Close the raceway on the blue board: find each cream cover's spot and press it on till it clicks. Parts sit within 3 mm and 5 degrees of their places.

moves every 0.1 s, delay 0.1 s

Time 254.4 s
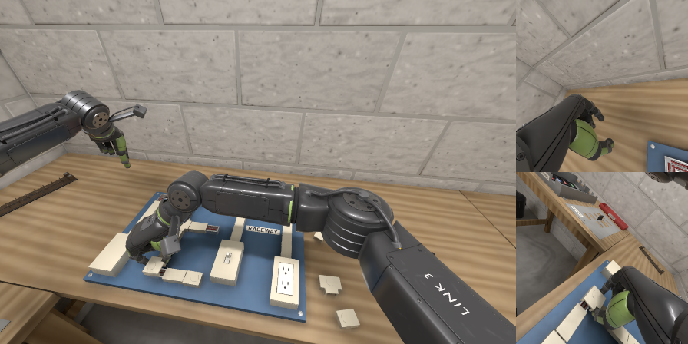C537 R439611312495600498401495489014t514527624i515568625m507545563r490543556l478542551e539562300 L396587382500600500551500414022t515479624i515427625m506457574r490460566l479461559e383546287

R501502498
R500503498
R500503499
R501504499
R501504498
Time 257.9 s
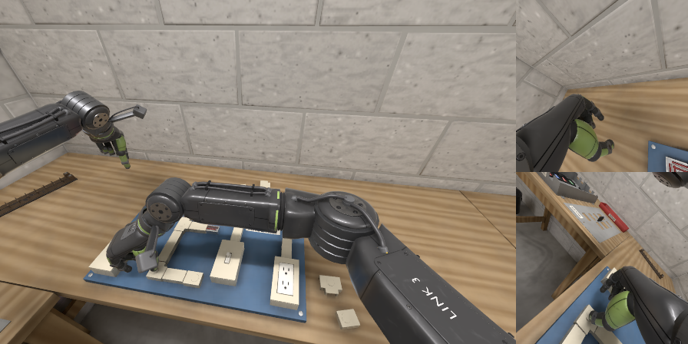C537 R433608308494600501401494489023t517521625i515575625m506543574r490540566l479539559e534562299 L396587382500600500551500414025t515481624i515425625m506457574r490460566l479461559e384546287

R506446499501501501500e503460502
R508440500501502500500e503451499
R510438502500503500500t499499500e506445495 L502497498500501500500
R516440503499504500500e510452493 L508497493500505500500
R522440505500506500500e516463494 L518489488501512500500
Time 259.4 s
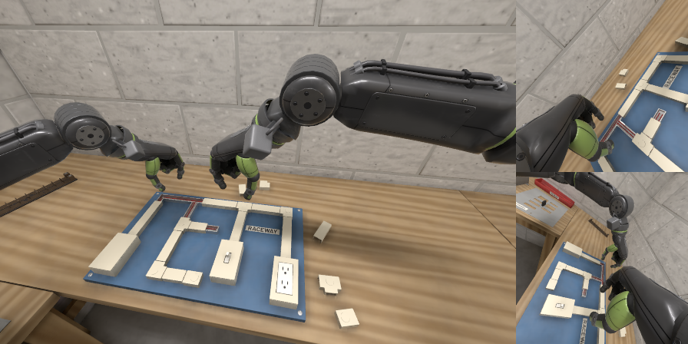C537 R492563322496600503413495548025t515519625i515575625m506543574r490540566l479539559e585523289 L445583350501600502440502420025t515481624i515425625m506457574r490460566l479461559e376549277

R563499505499518499500e541498471 L555499465500537499500
R562499503500517499500e539501469 L555499465500537499500
R562500502500517499500 L555500465499537499500
R563499501499518499500 L556499465499537500500
R564499499499518499500 L555499465500537500500
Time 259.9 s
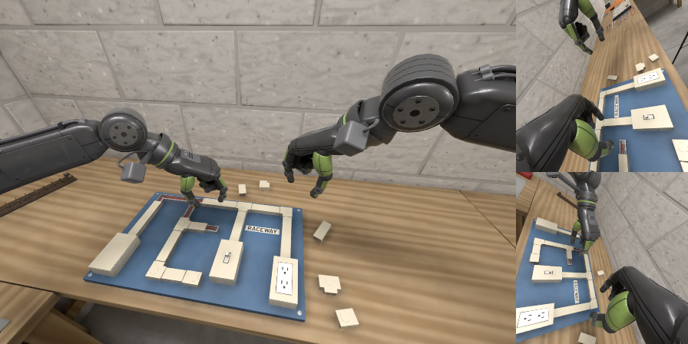C537 R525563325498600503433496574025t515519625i515575625m506543574r490540566l479539559e608524272 L474583331503600501403503477025t515481624i515425625m506457574r490460566l479461559e382545288

R564499497499517499500e530510463 L555499465500537499500
R563499496499517499500e526510462 L555500465499537499500
R562499495499517499500e523513463 L555500465499537499500
R562499494499517499500e521516464 L554500465499537499500
R562499493499516499500e518516465 L553499466500536499500
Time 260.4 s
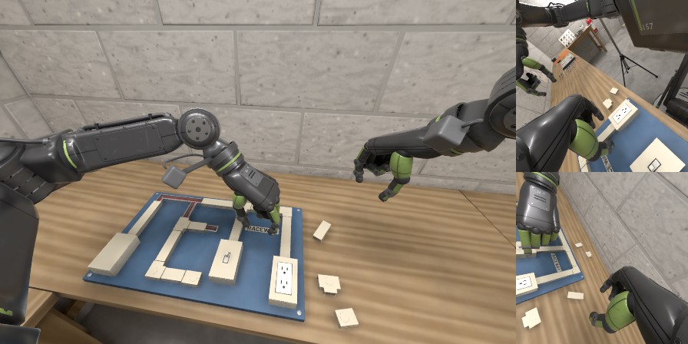C537 R559563323500600502460498592025t515519625i515575625m506543574r490540566l479539559e623531252 L503583312503600498410504544025t515481624i515425625m506457574r490460566l479461559e405544308

R559500493500516500500e514516467 L554499465500537500500
R553502494500515500500 L553500465500537500500
R540505495499511499500 L553501465499536500500
R526507496499507499500 L551506466499535499500e583507500
R511504498500504499500 L542523471500530499500e570513494
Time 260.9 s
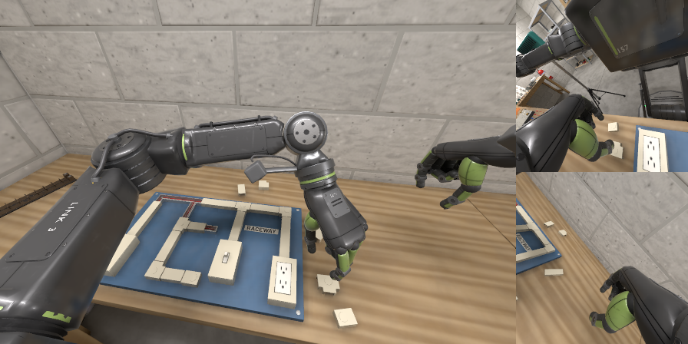C537 R587566320500600500486500599025t515519625i515575625m506543574r490540566l479539559e630540235 L534585292501600494465506593025t515481624i515425625m506457574r490460566l479461559e454547320

L532541478500523500500e553523491
R497499500 L519552486500515500500e536528492
L510553492500508499500e520528494
R498498499 L504543496500503499500
L501529498
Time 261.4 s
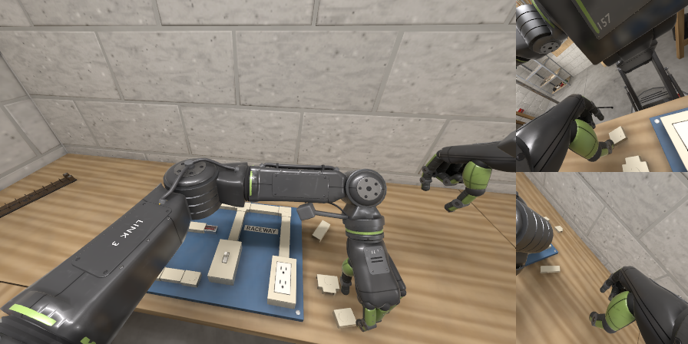C537 R588566320500600500487500599025t515519625i515575625m506543574r490540566l479539559e630541234 L544607285500600493489507599025t515481624i515425625m506457574r490460566l479461559e470558316

L499515499
hold
L499499500
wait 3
R498499499 L498499499
R497499499 L497499499
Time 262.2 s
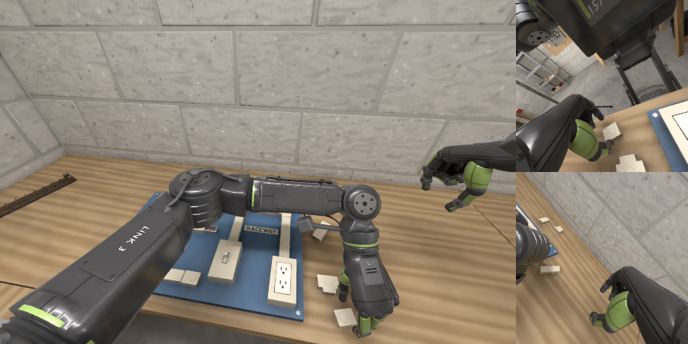C537 R588566320500600500487500599025t515519625i515575625m506543574r490540566l479539559e630541234 L545613285500600494489506599025t515481624i515425625m506457574r490460566l479461559e471563316

L497499499
R497498499
hold
hold
L499504500500501500500
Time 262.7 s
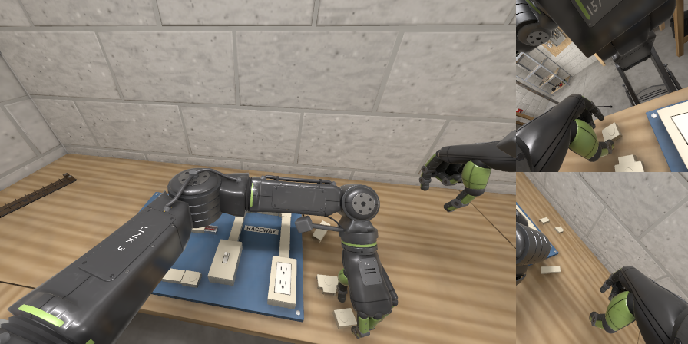C537 R587566320500600500487500599025t515519625i515575625m506543574r490540566l479539559e630541235 L544613285500600494489506599025t515481624i515425625m506457574r490460566l479461559e470563316

L500508500
L500511500
L499511500t500495500i500504500
L499509499
L499505499t500495500i500504500
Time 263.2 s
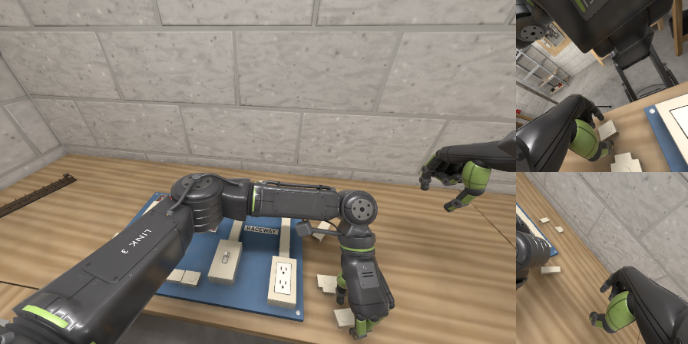C537 R587566320500600500487500599025t515519625i515575625m506543574r490540566l479539559e630541235 L544618285500600493490507599024t515480624i515426625m506457574r490460566l479461559e471566315

Lt500496500i500504500
Lt500496500i500504500
Lt500496500i500504500
Lt500496500i500504500
Lt500498500i500502500
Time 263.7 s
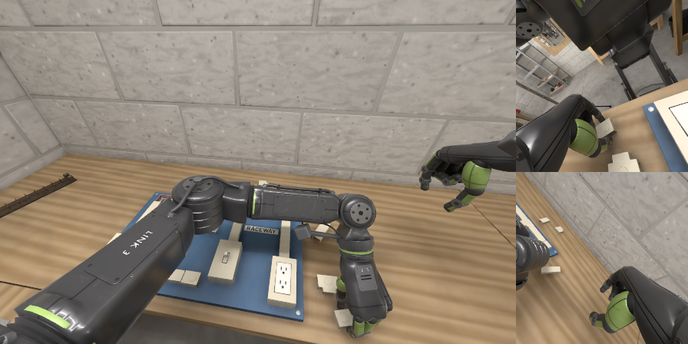C537 R587566320500600500487500599025t515519625i515575625m506543574r490540566l479539559e630541235 L544619285500600493490506599014t515473625i515431625m506457574r490460566l479461559e471567315

Lt501494498i501506498m500500498r500500499l500500499
Lt501489497i501511497m500500497r500500497l500500497
Lt501489497i501511497m500500497l501500497
L499497499t501488497m500500497r500500497
L499488499i502511497m500500497r500500497l501499498e500490501
L498477503500498500500m500500497l500500498
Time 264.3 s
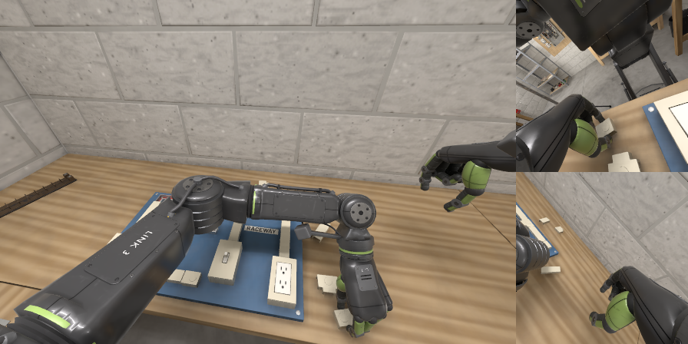C537 R587566320500600500487500599025t515519625i515575625m506543574r490540566l479539559e630541235 L544619285500600493490506599012t515472624i515433625m506457571r490460563l479461556e471567315

L494469518500490500500m500500497r500500497l500500498
L490467535500480500500m500500497r500500497l500500498
L486475550500470499500e462486510
L483486558500465499500i501511498m500500497r500499498l500499498e457491508
L480494561500462500500e458493506
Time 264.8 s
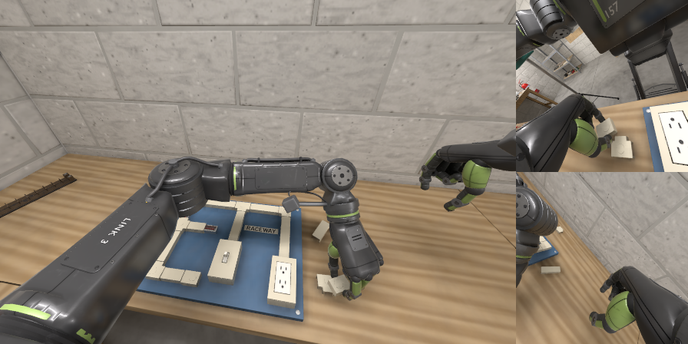C537 R587566320500600501487500599025t515519625i515575625m506543574r490540566l479539559e630540235 L541605299502600494464506593012t515472624i516433625m506457566r491460559l479460553e460558319

L479498558500461500500e458494504
L477499554500460500500i501511497m500499499r499499499l500499499e456495500
L474497549501460500500e459492498
L470500543501460500500e458489495
L467500537500460499500m500499499r500499499e457486492
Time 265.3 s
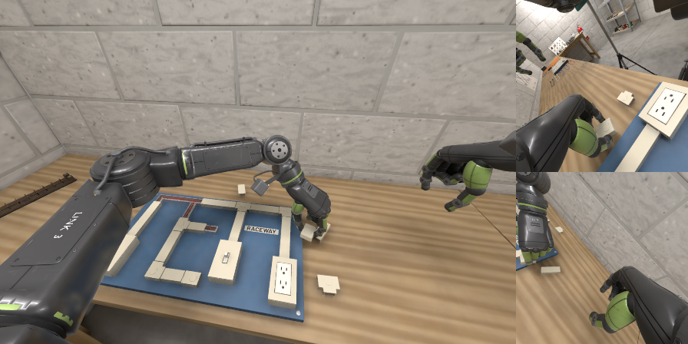C537 R588566320500600501487500599025t515519625i515575625m506543574r490540566l479539559e630541234 L529604332505600497408506538013t515472624i515433625m506456563r490458557l478459551e432554319

L464498529500460499500
L461497521500460499500
L459499513500461500500
L458499508500463500500
L456499502500464499500e466487480
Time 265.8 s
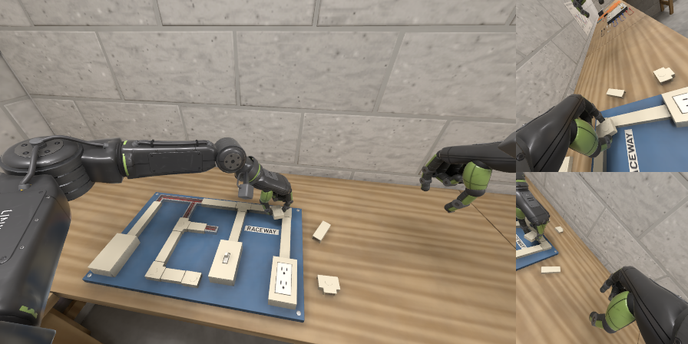C537 R588566320500600500487500599025t515519625i515575625m506543574r490540566l479539559e631541234 L511605345506600501404506473013t515472624i515433625m506455563r490458556l478459551e414545313

L453499497500463499500e465498479
L450499493500462500500
L446498489500460500500
L445501486500460500500
L446504484500462500500
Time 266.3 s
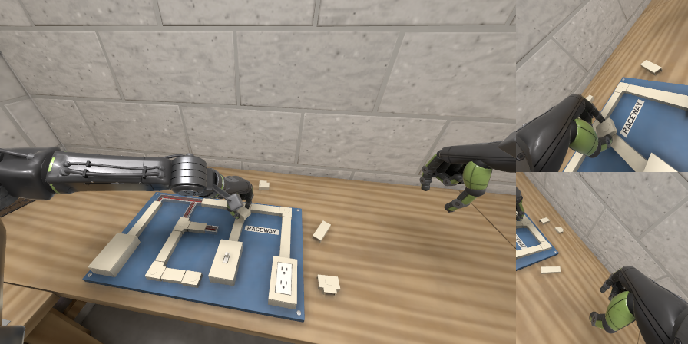C537 R588566320500600500487500599025t515519625i515575625m506543574r490540566l479539559e631541234 L483605343505600505449507414013t515472624i515433625m506455563r490458556l478459551e392544299

L457510486499470500500
L475516492499482501500e493506495
L488515497499492501500
L497506499500498501500
hold
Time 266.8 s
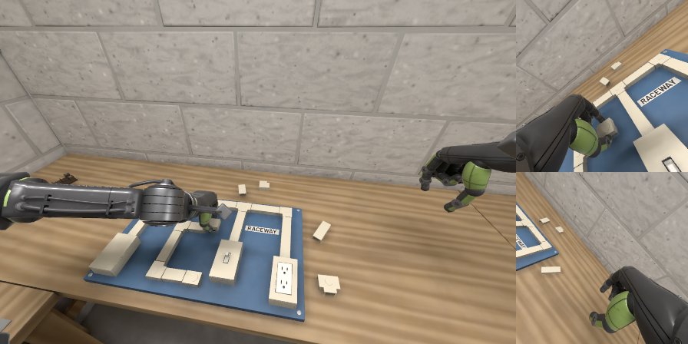C537 R588566320501600500487500599025t515519625i515575625m506543574r490540566l479539559e631541235 L468610338503600506484507402013t515472624i515433625m506455563r490458556l478459551e388547295

L500499499
L499499499
L499500499
L499501500499501498500
L499502500
